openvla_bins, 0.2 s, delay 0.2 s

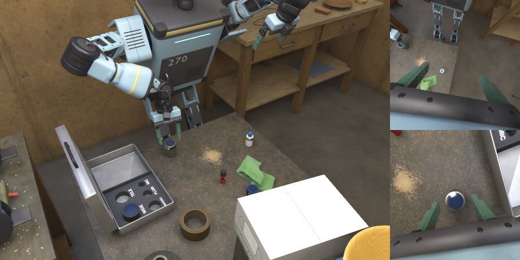R -103 34 1263, 11 89 44, -91 26 -31, 68. L 263 -311 1117, -22 46 86, 85 -33 40, 110. Base. Camera 930, 0 -76 -65

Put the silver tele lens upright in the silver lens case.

128 136 135 129 127 129 157 128 128 128 128 128 128 255 128 128 128
